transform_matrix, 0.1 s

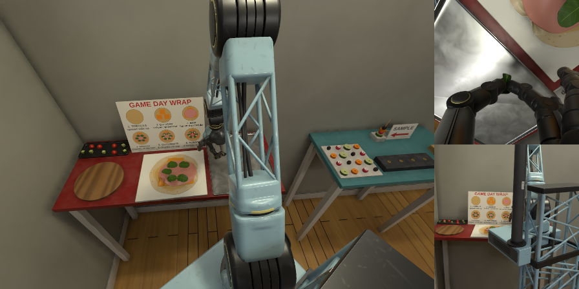R 555 -260 82, -3 -1 -100, 98 19 -3, 0, tips 0 -14 175, 30 95 176, 0 9 177, -30 95 176. Base. Camera 5 154 839, 56 -43 -71, -60 -80 0
matrix: -0.185 0.982 -0.032 0.555 0.983 0.185 -0.007 -0.260 -0.001 -0.033 -0.999 0.082; gripper: 0.000; thumb: 0.000 -0.014 0.175; index: 0.030 0.095 0.176; middle: 0.000 0.009 0.177; ring: -0.030 0.095 0.176
base: 0.000 0.000 0.000

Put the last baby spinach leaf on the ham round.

thumb: 0.000 -0.008 0.173; index: 0.030 0.095 0.177; middle: 0.000 0.002 0.173; ring: -0.030 0.096 0.176
